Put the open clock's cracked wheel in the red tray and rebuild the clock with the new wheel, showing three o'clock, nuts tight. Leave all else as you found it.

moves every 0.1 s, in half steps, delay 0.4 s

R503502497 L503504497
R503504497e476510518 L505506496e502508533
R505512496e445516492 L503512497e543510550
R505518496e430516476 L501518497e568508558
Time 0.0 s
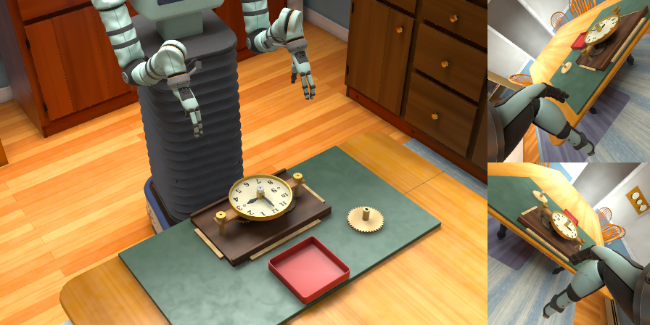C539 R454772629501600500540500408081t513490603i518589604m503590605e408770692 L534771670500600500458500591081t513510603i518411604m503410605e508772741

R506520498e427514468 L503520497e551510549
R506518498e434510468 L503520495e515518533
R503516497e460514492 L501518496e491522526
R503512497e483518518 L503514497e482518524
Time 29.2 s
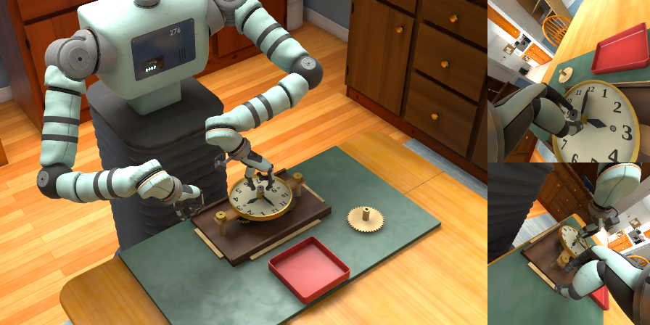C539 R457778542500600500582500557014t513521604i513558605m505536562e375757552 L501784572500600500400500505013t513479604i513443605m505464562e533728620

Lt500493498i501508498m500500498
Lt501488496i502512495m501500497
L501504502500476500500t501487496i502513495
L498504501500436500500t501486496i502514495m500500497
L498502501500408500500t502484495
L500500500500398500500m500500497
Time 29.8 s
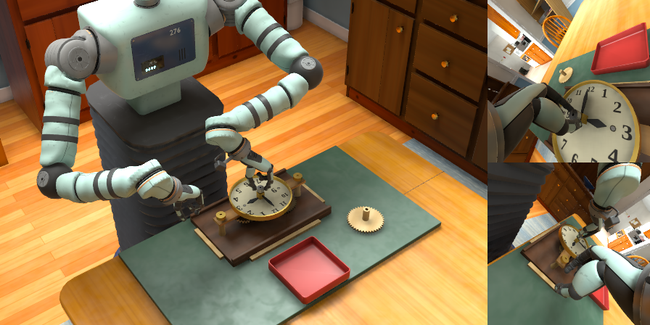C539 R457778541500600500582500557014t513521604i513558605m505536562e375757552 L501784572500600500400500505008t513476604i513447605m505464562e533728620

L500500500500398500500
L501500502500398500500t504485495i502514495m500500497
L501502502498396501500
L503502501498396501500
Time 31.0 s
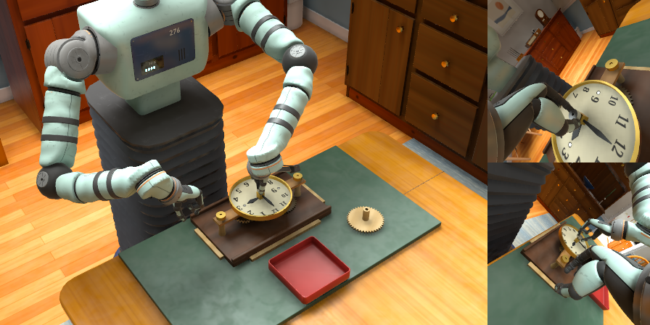C539 R457778541500600500582499557014t513521604i513558605m505536562e375757552 L501785572501600500536499407007t511475604i513448605m505463553e529714611

L504502505498398501500t505485495
L502502506499398503500e543472564
L502502506499400503500
L501504504497402499500
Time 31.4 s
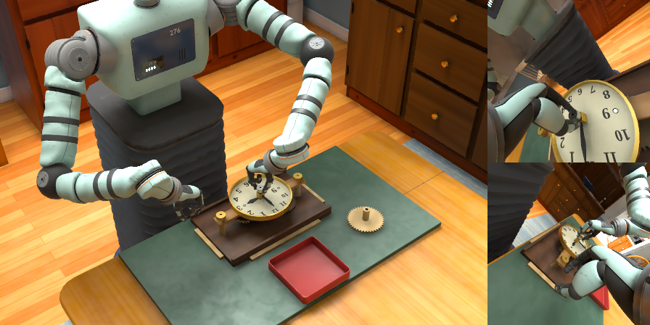C539 R457778541500600500582499557014t513521604i513558605m505536562e375757552 L501785572501600500592499460007t511474604i513448605m505463553e541714623

L501504504497414499500e501408489
L500500506499438503500e487414473
L496500508501456504500e497470497
L494502506501462502500t503488496
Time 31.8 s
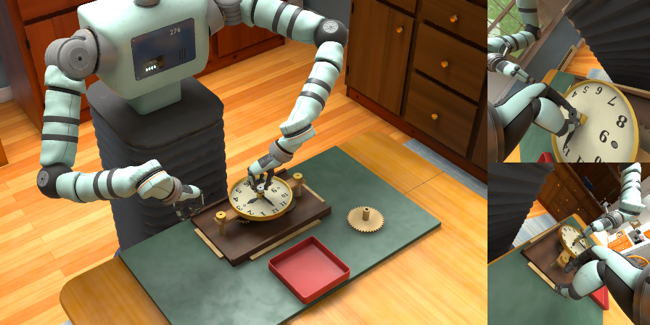C539 R457778541500600500582499557014t513521604i513558605m505536562e375757552 L501785572501600501593499537006t512474603i513447605m505463553e550708636

L496502508498462501500e521562548
L496502508498460501500
L495502506499438498500
L495502506499412498500
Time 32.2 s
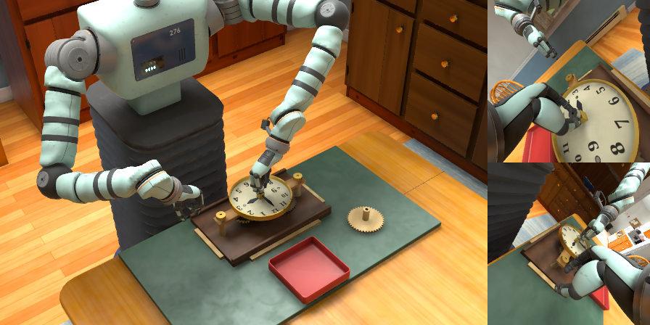C539 R457778541500600500582499557014t513521604i513558605m505536562e375757552 L502785572500600501563499578006t513473603i513447605m505463553e550696635

L497502503497400499500
L497502503497396499500
L496500501497396499500e463554455
L496502501497402499500
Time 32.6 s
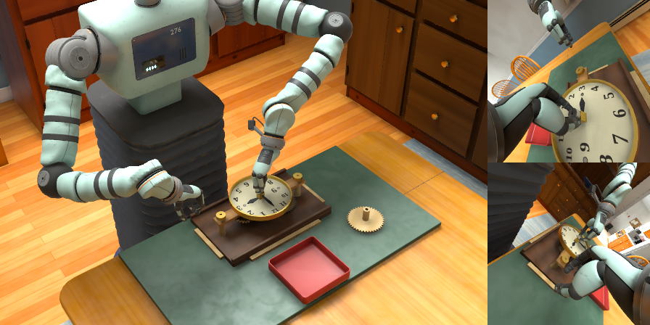C539 R457778542500600500582500557014t513521604i513558605m505536562e375757552 L501785572500600502531498595006t513473603i513447605m505463553e553710644

L496500499497438499500
L496500499499478498500
hold
hold
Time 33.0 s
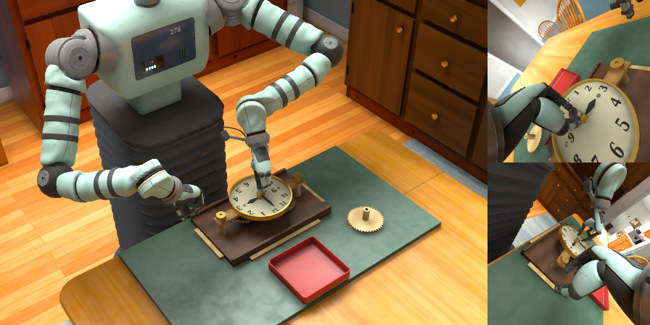C539 R457778542500600500582500557014t513521604i513558605m505536562e375757552 L502785573499600501455499589006t514473603i513447605m505463553e548726640

L496502501500508500500t502489497i502512496
L496502501500518500500t501496499i501505499
L498500501500534500500t500501500i500499500
L498500501500552500500t500501500i500499500e528466523
